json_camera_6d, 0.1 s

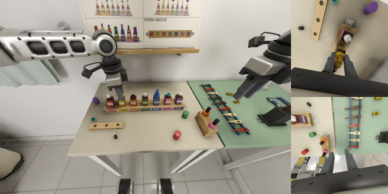R 318 -7 315, 0 70 71, 98 -15 16, 30. L -110 -10 430, 4 70 71, -18 -69 70, 25. Base. Head 0 45. Camera 390, 0 -71 -71
{"right": {"position": [0.318, -0.007, 0.315], "rotation": [-0.217, -0.695, 0.686, 0.976, -0.152, 0.155], "gripper": 0.030}, "left": {"position": [-0.110, -0.010, 0.430], "rotation": [-0.982, 0.160, -0.100, -0.184, -0.693, 0.697], "gripper": 0.025}, "base": [0.000, 0.000, 0.000], "head": [-0.003, 0.785]}

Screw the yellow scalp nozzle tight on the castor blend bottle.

{"right": {"position": [0.318, -0.007, 0.315], "rotation": [-0.217, -0.695, 0.686, 0.976, -0.151, 0.155], "gripper": 0.030}, "left": {"position": [-0.110, -0.010, 0.430], "rotation": [-0.980, 0.143, -0.137, -0.198, -0.692, 0.694], "gripper": 0.008}, "base": [0.000, 0.000, 0.000], "head": [-0.004, 0.785]}
